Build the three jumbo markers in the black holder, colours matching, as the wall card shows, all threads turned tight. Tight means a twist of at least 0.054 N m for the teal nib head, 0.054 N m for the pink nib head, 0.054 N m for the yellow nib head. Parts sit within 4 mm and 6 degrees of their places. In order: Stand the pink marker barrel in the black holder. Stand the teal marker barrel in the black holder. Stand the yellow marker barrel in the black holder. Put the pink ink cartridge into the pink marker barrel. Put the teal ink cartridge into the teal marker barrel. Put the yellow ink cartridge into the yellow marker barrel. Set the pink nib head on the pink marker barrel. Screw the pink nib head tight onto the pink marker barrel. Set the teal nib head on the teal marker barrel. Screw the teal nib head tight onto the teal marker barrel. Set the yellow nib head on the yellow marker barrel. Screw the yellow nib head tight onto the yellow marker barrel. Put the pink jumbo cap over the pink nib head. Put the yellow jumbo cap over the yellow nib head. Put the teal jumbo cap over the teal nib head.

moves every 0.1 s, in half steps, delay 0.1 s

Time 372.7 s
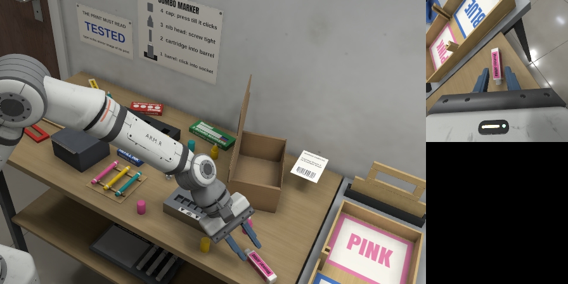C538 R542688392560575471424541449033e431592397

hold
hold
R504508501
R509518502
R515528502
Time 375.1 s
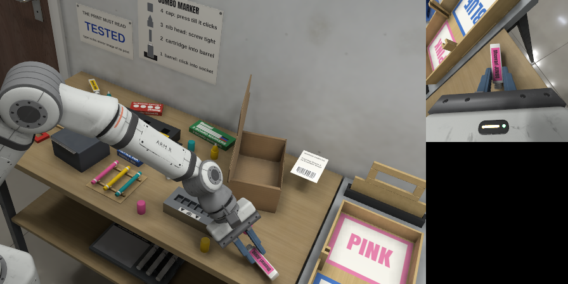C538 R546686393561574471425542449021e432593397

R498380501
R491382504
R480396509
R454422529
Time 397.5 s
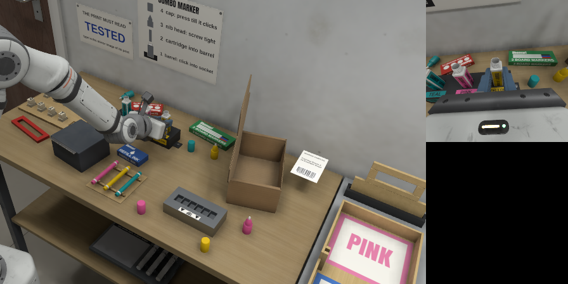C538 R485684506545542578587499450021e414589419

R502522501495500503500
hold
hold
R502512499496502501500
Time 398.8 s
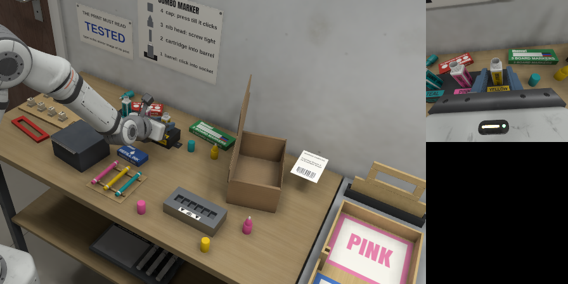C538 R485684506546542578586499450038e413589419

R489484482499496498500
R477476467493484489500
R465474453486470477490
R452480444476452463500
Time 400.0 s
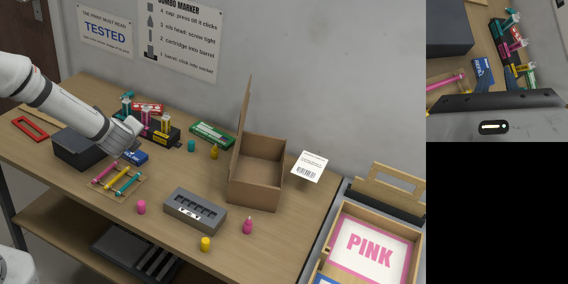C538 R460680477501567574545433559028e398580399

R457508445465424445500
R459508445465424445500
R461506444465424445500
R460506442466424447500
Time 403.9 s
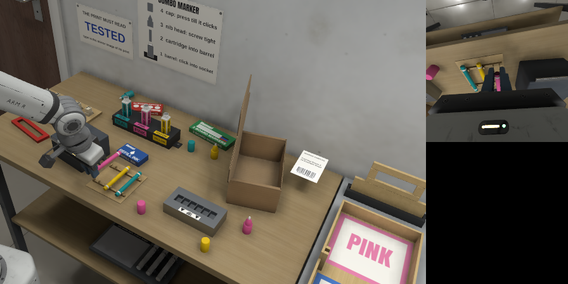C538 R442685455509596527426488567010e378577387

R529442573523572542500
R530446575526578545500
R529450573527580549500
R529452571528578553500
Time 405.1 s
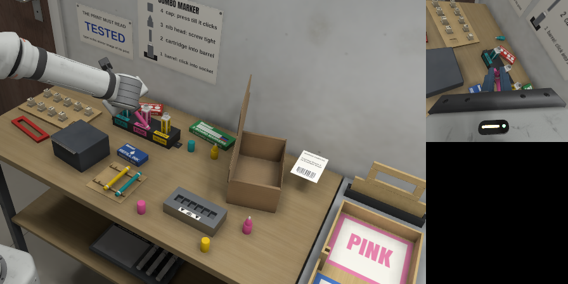C538 R460655497490555583584460537010e398580401

R536446575536544561500
R538450575535536557500
R534464566528526544500
R526482551520518530500
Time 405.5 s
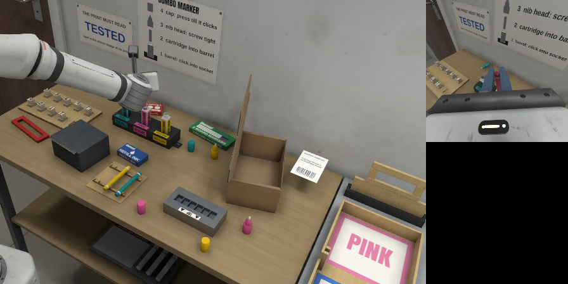C538 R468645513496530595600495506010e404583407

R514502529510510516500
R505516511506504509500
R501514502
hold
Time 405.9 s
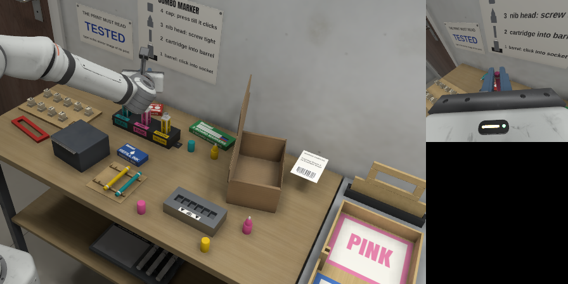C538 R469647516498525597600501502010e407584410

hold
R500504500
R500508500
R500514500
R499516498
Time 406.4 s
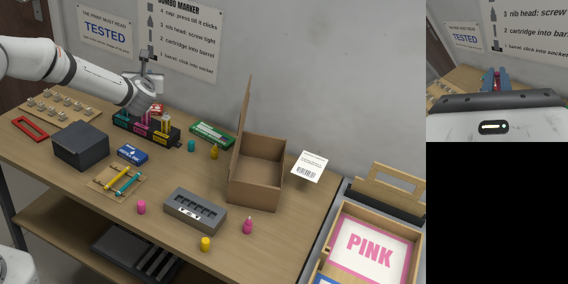C538 R469648516497525597600500503010e408584411

R499524498
R500534500
R500548500
R501566502
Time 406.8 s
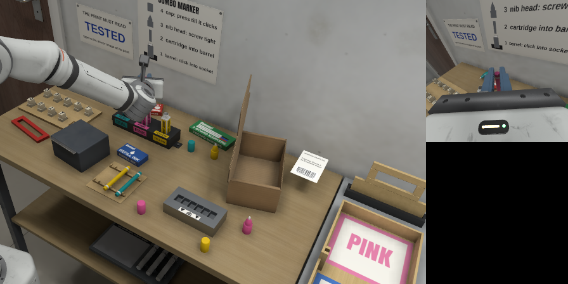C538 R469652515498524597600500502010e410586412

R501572502
R501574502
R501570502
R500566500
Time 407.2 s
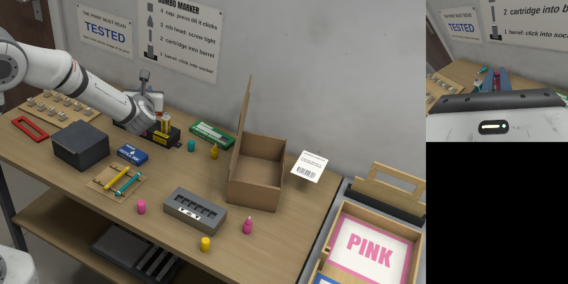C538 R469664515497524597600500503010e416589417

R499560502492502500500
R501552502490502501500
R501540502490500501500
R500532500492500500500
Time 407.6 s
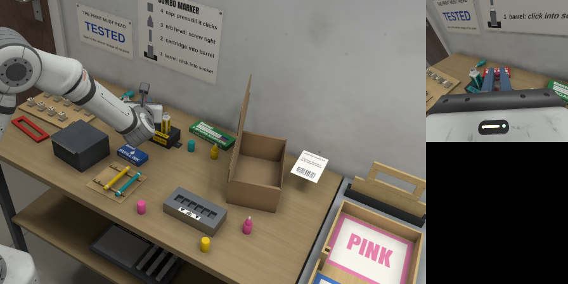C538 R469672516498526597600500502011e419591419

R500524500492500500500
hold
hold
R502512499496500501500
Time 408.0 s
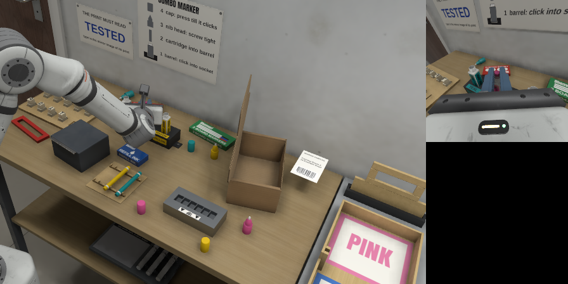C538 R469673516498526596600500502010e419591419

R502502499501500502510
R502500499
R500500500500500500500
hold
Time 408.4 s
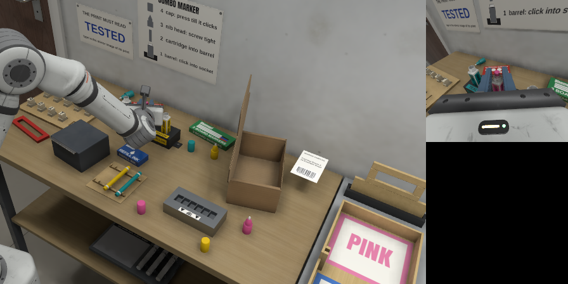C538 R469673516498525597600500502020e419591419

R500494500
R500476500
R500458500
R499466498
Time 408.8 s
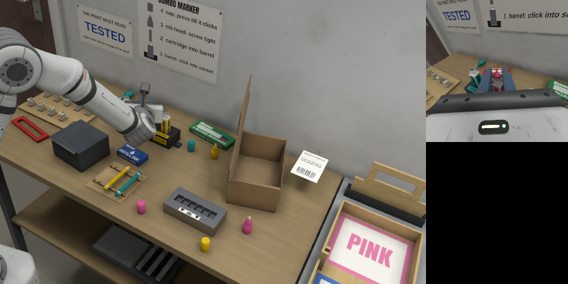C538 R469669516498525597600500502020e417590418

R500486500
hold
R500500500500500500479
hold
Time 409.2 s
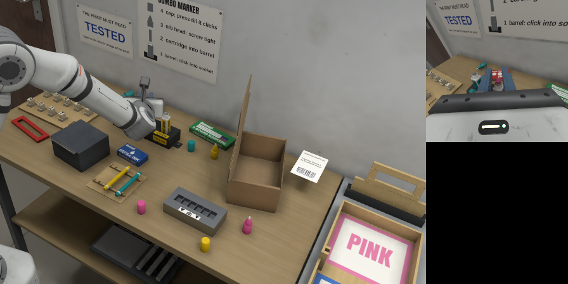C538 R469667516498526597600500502020e416589417

hold
hold
hold
hold
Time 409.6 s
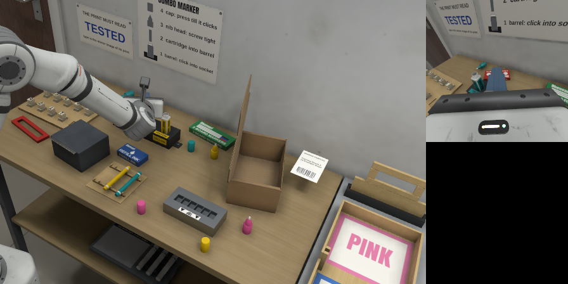C538 R469667515498526597600500502000e416589417

R500506500
R500532500496500499500
R501556502494500500500
R499548502494500500500
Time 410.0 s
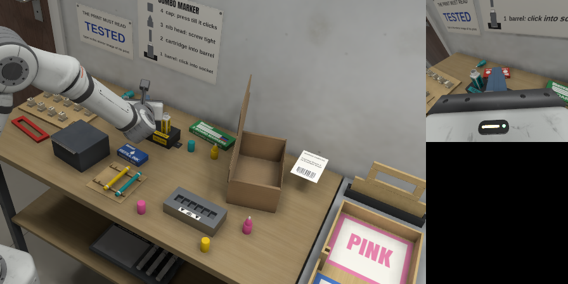C538 R469670516498526597600500502000e418590418

R498544501
hold
hold
hold
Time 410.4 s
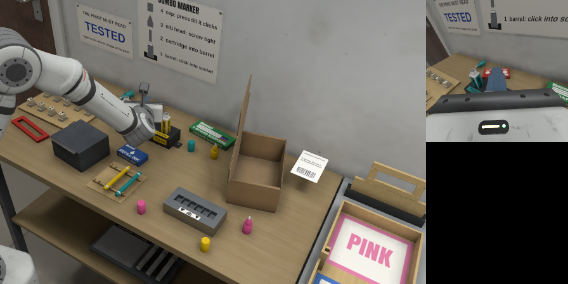C538 R469670515498524597600499502000e419591419

hold
R499548502
R499550502484500502500
hold
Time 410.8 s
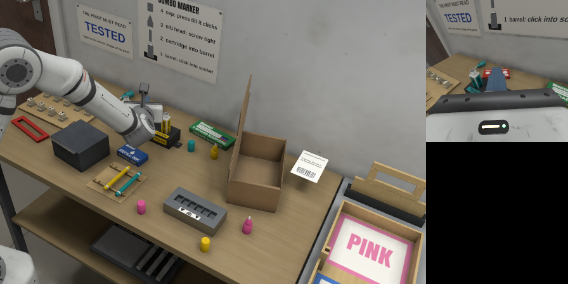C538 R469670515498523597600499502000e419591419

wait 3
R499552502
R499556502482500503500
hold
hold
R503506505498500501510
R503506505498500501505
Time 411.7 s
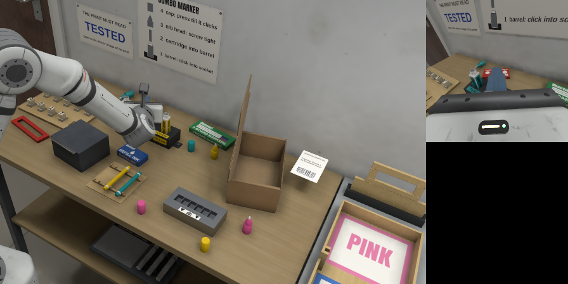C538 R469670515498523597600498502000e419591419

hold
hold
hold
R499496496
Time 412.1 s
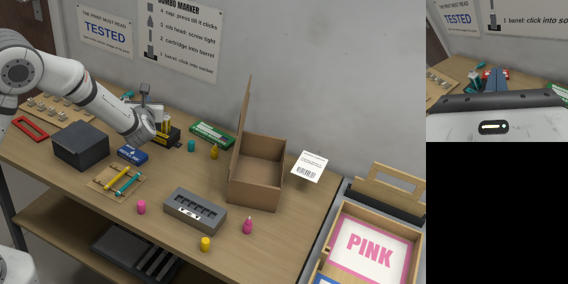C538 R470670516498522597600498502000e419591419

R500484492
R499468480495492505500
R498464469491484513500
R496484453480472526500
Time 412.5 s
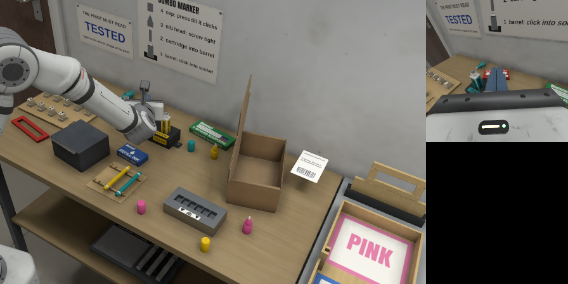C538 R469666513494525597600501506000e417589415

R495510441468464535528
R496528435454462539500
R496532437445464535500
R497534439435472529500
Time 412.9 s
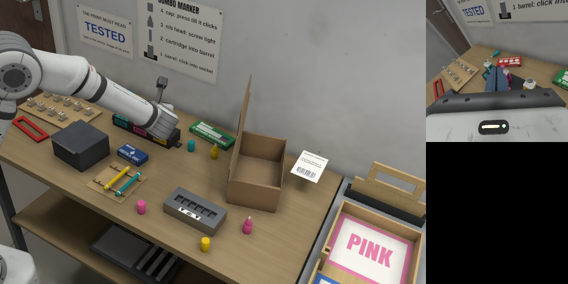C538 R468668500461546580591532526015e423592414

R499534440430478524500
R501532442426486517500
R504532445423494507500
R504530445421500500500
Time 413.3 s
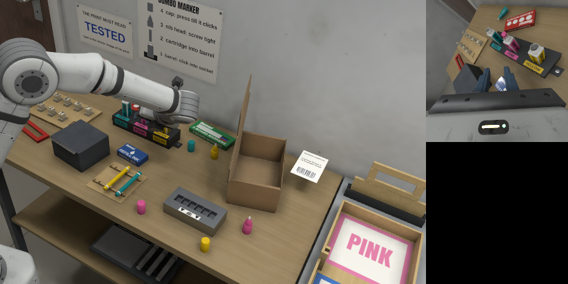C538 R469674489447569550583553515028e427595418

R506528445421506492500
R509528446423512483500
R511528446426518476500
R510530444430522469500
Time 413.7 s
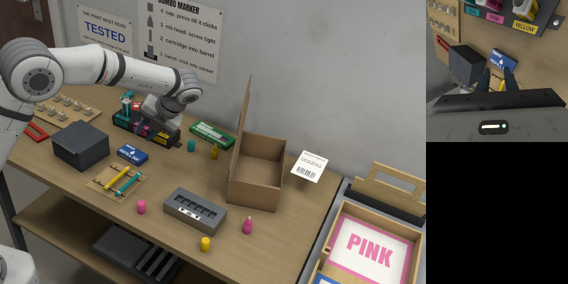C538 R470680478454588510587547481028e425596422

R512532443436522461500
R507534449446522460500
R506534459458520465500
R501532473476512477500
